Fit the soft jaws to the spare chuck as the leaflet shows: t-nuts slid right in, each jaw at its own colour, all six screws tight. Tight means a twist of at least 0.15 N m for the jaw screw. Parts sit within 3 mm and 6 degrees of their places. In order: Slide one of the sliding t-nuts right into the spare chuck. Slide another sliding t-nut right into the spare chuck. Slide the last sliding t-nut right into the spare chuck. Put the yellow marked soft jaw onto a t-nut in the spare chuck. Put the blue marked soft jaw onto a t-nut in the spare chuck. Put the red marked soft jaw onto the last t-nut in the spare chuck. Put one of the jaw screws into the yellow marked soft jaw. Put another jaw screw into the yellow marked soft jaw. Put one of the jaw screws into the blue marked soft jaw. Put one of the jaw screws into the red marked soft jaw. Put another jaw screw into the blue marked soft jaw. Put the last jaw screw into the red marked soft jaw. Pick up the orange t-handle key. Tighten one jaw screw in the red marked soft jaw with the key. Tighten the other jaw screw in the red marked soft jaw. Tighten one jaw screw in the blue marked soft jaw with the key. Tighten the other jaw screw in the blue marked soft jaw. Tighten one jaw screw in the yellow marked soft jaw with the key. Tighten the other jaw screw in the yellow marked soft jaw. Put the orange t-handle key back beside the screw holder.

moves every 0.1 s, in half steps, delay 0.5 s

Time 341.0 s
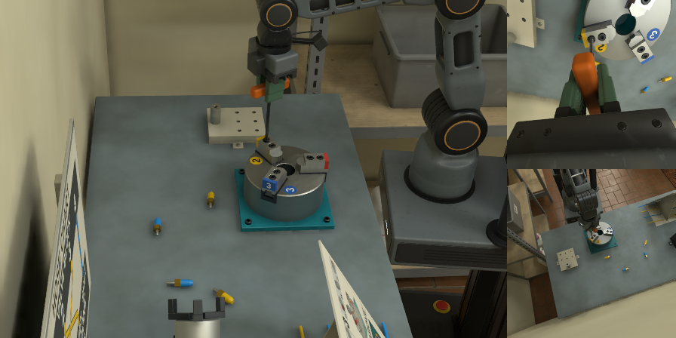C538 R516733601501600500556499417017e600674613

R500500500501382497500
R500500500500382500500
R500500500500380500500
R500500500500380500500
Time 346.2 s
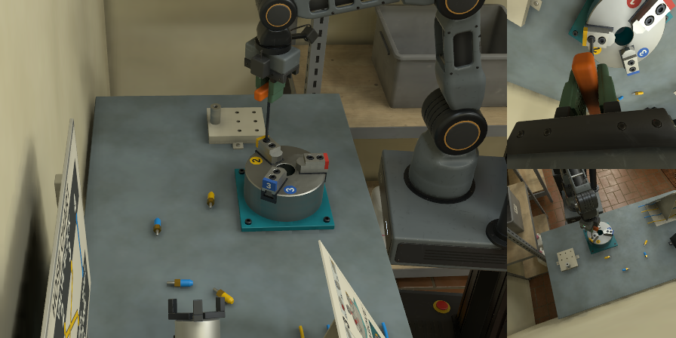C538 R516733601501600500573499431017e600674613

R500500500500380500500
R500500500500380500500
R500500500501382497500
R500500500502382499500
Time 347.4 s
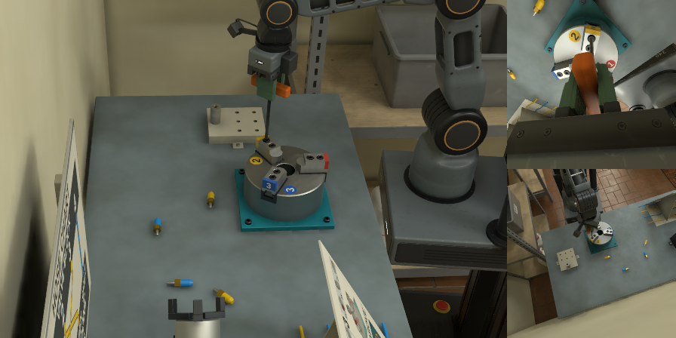C538 R516732601500600500544500590017e600674613

R500500500500380500500
R501500502500380500500
R500500500500380500500
R500500500500380500500
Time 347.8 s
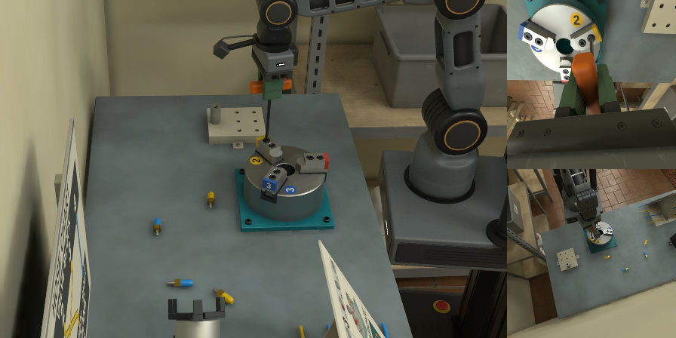C538 R516732601501600500459500591017e600674613

R500500500500380500500
R500500500502380499500
R500498500502380499500
R500498500500380500500
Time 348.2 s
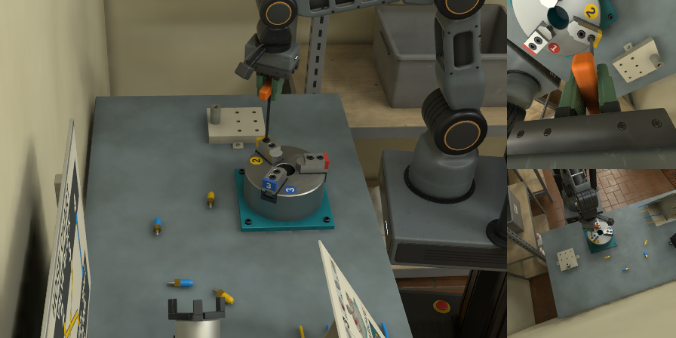C538 R516732601501600500401501516017e600674613

R501500502500388500500
R501500502500428500500
hold
R500500500500496500500
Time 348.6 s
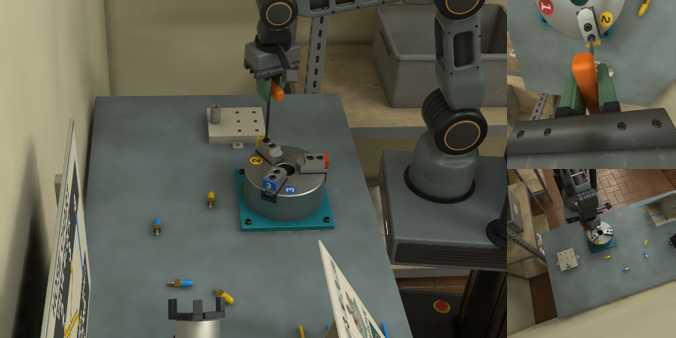C538 R516732601501600500418501443017e600674613

hold
hold
R500504500
R500506500500510500500
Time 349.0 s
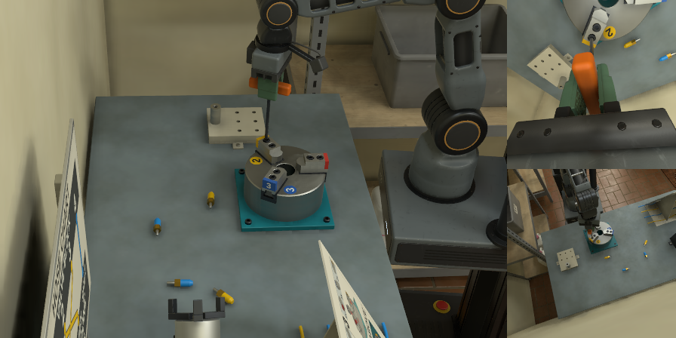C538 R516732601500600500469500405017e600674613

R500506500500552500500
R500504500500596500500
R500502500500616500500
R500502500500622500500
R500502500500624500500
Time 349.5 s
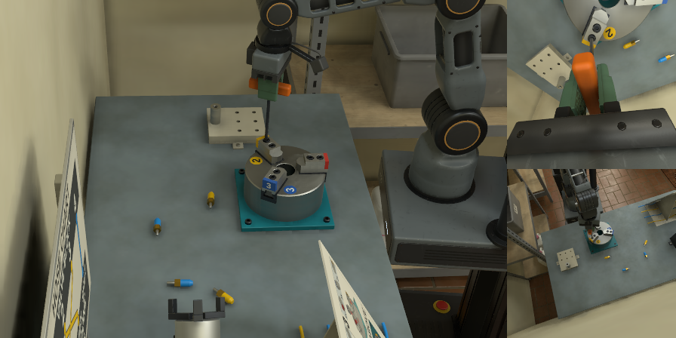C538 R516733601500600500469500405017e600674613

R498502501500624500500
R498502501500622500500
R498502501500622500500
R500502500500622500500
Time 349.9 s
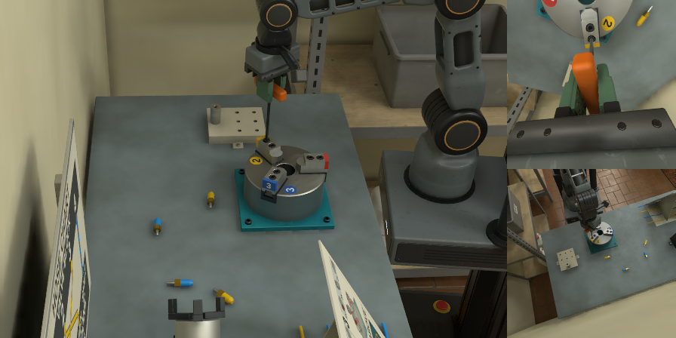C538 R516733601501600500416500446017e600674613

R500502500500622500500
R500502500500624500500
R500502500500622500500
R498502501500622500500
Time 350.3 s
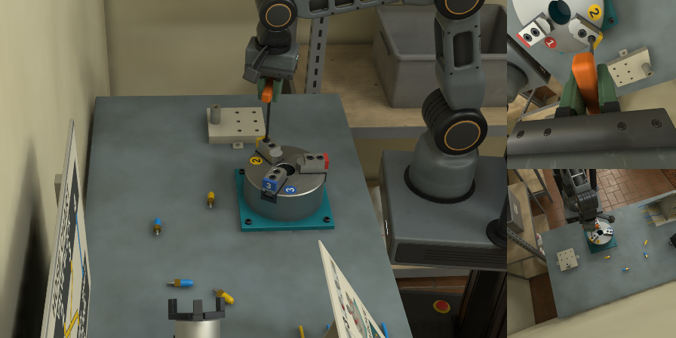C538 R516733601501600500410501543017e600674613

R501502502500622500500
R501502502500622500500
R501502502501622502500
R500502500500622500500
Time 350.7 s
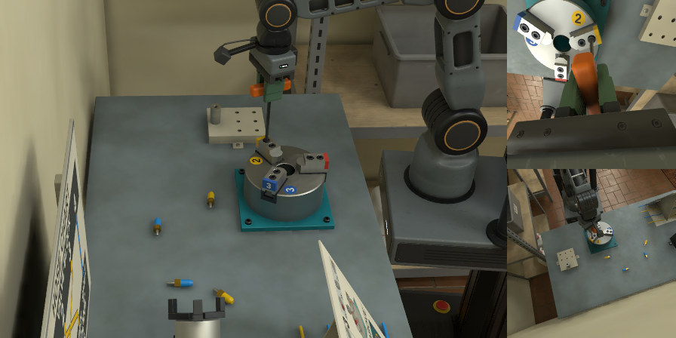C538 R516733601501600500477500597017e600674613

R498502501500622500500
R500502500500624500500
R500502500501624502500
R500502500501622502500
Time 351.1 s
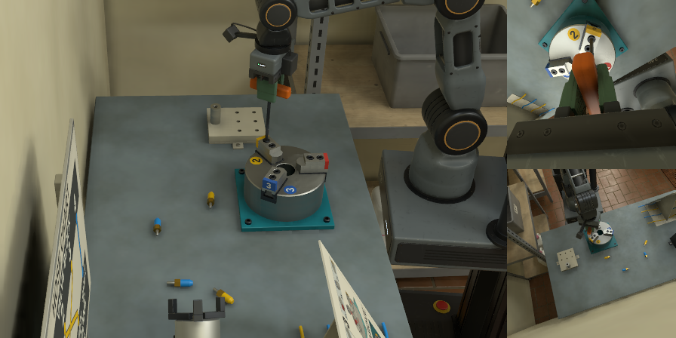C538 R516733601501600499552500585017e600674613

R500500500500622500500
R500500500500622500500
R500498500500612500500
R500496500500560500500
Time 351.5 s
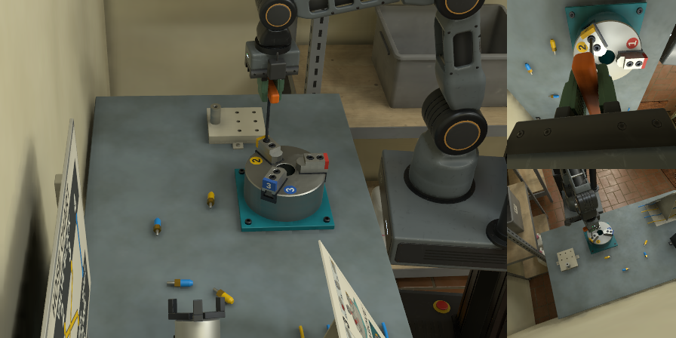C538 R516733601501600500599499512017e600674613

R500492500500496500500
R500492500500438500500
R501494502500400500500
R498498501500382500500
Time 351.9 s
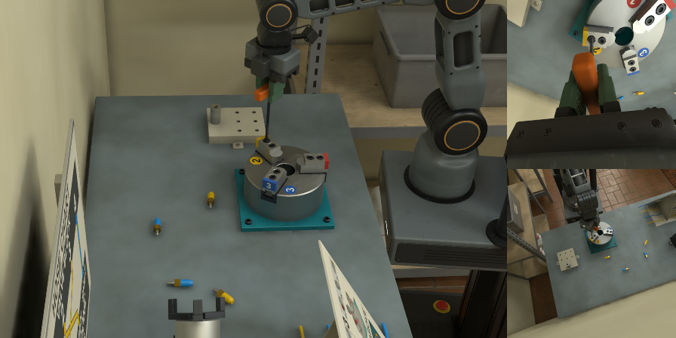C538 R516733601500600500572499431017e600674613

R500500500500380500500
R500500500500380500500
R500500500500380500500
R498500501500380500500
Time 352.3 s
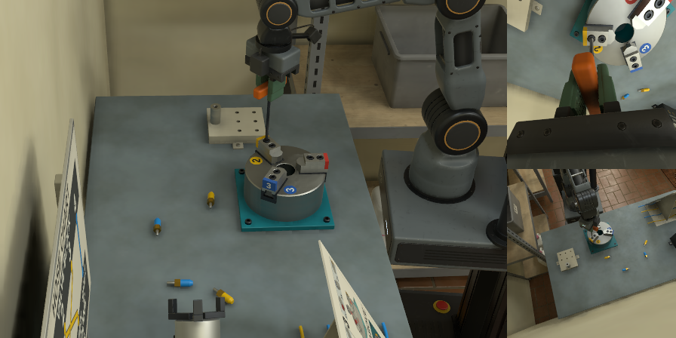C538 R516732601500600500581499441017e600674613

R500500500500380500500
R500500500500382500500
R500498500500380500500
R500500500502380499500
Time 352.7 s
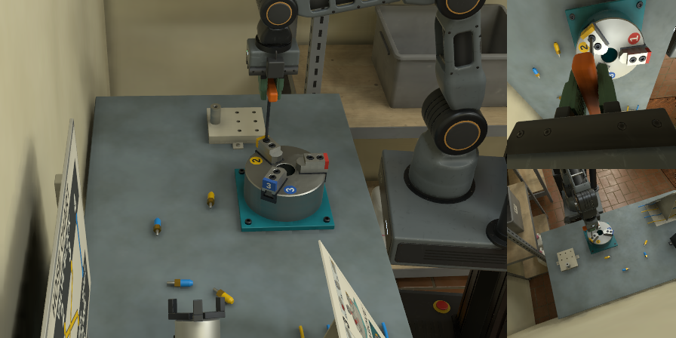C538 R516732601500600500597500524017e600674613

R500500500502380499500
R500500500500380500500
R500500500500380500500
R500500500500380500500
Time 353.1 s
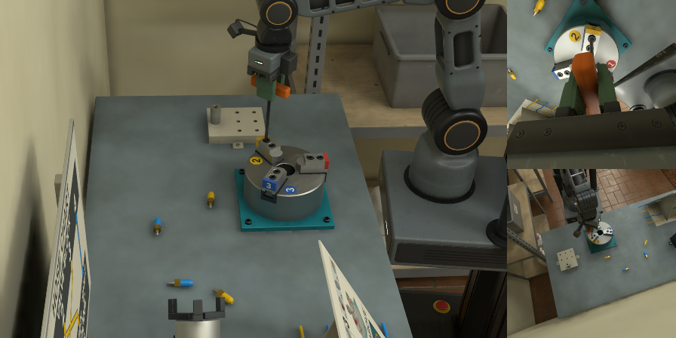C538 R516732601500600499534501594017e600674613

R500498500502380499500
R500498500502380499500
R502500499500380500500
R502500499500380500500
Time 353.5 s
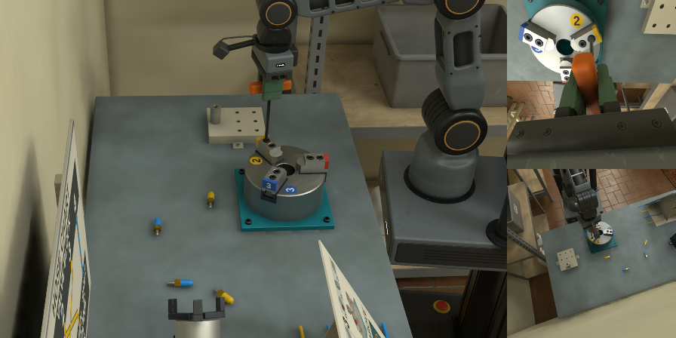C538 R516732601500600500459501591017e600674613

R500500500500380500500
R500500500500380500500
R500500500500380500500
R501500502500380500500
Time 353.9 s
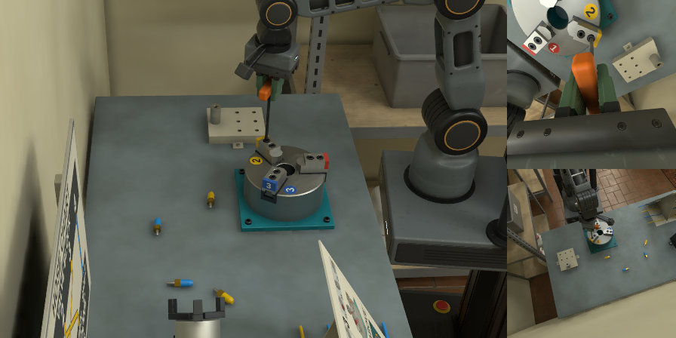C538 R516732601501600500404500527017e600674613

R501502502502388499500
R500506500500430500500
R500506500500482500500
R500504500500544500500
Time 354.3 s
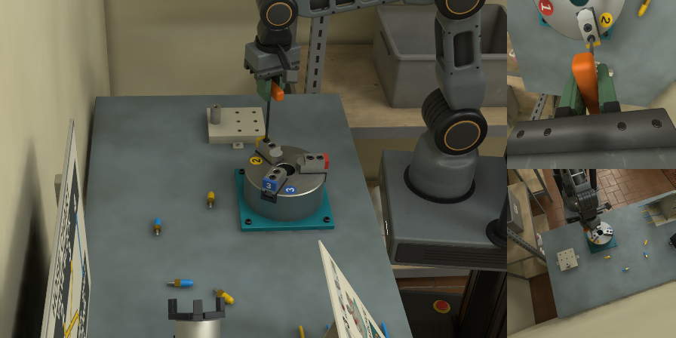C538 R516732601500600500425500434017e600674613

R500502500500590500500
R500500500500612500500
R500500500500618500500
R498500501500620500500
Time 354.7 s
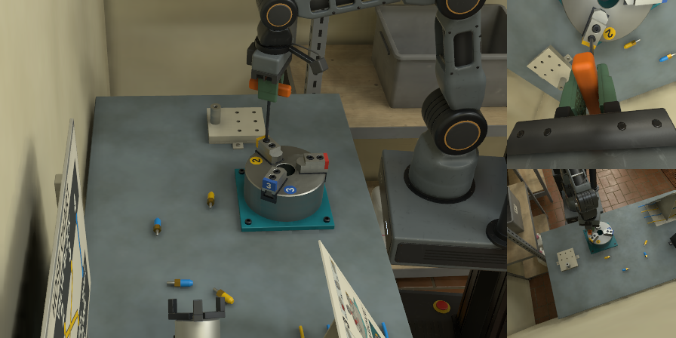C538 R516733601500600500468500405017e600674613

R498500501500618500500
R498500501500618500500
R500500500500618500500
R500500500501618502500
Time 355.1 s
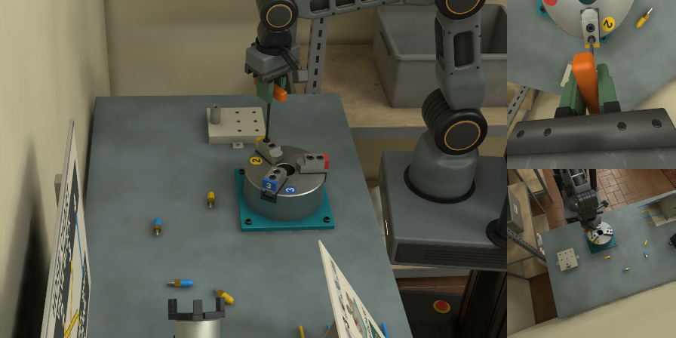C538 R516733601500600500418500443017e600674613

R500500500501618502500
R498500501500618500500
R498500501500618500500
R500500500500618500500
